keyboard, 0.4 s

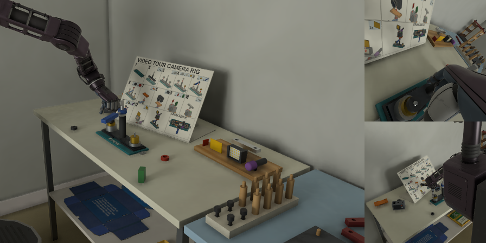R -273 548 1572, 0 100 0, 91 0 -42, 59, tips 12 -10 103, 13 87 104, 5 36 63, -8 34 56, -18 33 50. Base. Camera 636, 1 34 94, 100 -3 0

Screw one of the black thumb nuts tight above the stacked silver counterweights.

> a13 r40 s2 e10 x5 thumb 0 4 1 index 0 -2 0
